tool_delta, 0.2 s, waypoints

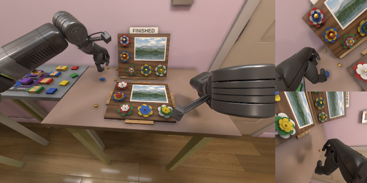R 236 261 247, 57 80 17, -18 -9 98, 23, tips 17 21 106, 17 74 108, 6 44 74, -10 40 66, -21 40 59. L -170 258 451, 1 100 0, -18 0 -98, 20, tips 16 -22 107, 17 -71 108, 6 -44 74, -10 -41 66, -21 -39 60. Base. Head 3 26. Camera 1170, -1 68 73, 100 2 0

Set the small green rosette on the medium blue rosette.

R501497501504517506501t500500500i500500500m500500500r500500500l500500500 L500500500500500500501i500500500m500500500r500500499l500500500 B500500500 E501500
